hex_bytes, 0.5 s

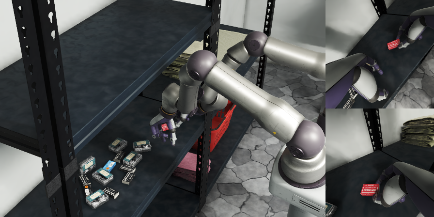R 47 1180 1632, -62 74 -25, -24 13 96, 5, tips 17 30 137, 24 71 138, 5 32 79, -11 28 70. L 20 1143 1465, 22 95 -22, 70 -31 -64, 21, tips 16 -21 137, 25 -81 138, 5 -36 99, -11 -30 88. Camera 1811, 0 56 83, 100 0 0

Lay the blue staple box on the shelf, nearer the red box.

7FE7FE807815809810FFF8008008008008008008008008008008008004E95146B7A965E753FCCA800800800800800800800800800800800800
